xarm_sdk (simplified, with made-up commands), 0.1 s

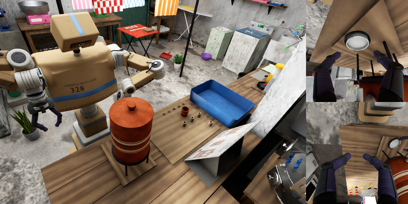R 311 -256 305, 12 0 -99, 0 100 0, 30, tips 0 -23 146, 0 23 146. L 358 60 84, 39 -39 -83, 70 71 0, 86, tips 0 51 146, 0 -51 147. Base. Camera 948 -236 907, -56 51 -65, 62 78 9
right.set_servo_cartesian([310.9, -255.9, 305.4, -179.8, 7.1, -179.8])
right.set_gripper_position(202)
right.move_thumb(0.0, -23.2, 145.9)
right.move_index(0.0, 23.4, 146.4)
left.set_servo_cartesian([358.5, 59.9, 84.1, -179.8, 33.6, 135.4])
left.set_gripper_position(577)
left.move_thumb(0.0, 51.4, 146.1)
left.move_index(0.0, -50.8, 146.7)
base.move(0.0, 0.0, 0.0)

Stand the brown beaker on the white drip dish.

right.set_servo_cartesian([311.3, -256.0, 305.2, -179.8, 7.1, -179.8])
right.set_gripper_position(204)
right.move_thumb(0.0, -22.8, 145.2)
right.move_index(0.0, 23.3, 146.3)
left.set_servo_cartesian([358.4, 60.0, 85.1, -179.8, 33.4, 135.4])
left.set_gripper_position(579)
left.move_thumb(0.0, 51.7, 146.1)
left.move_index(0.0, -51.6, 146.6)
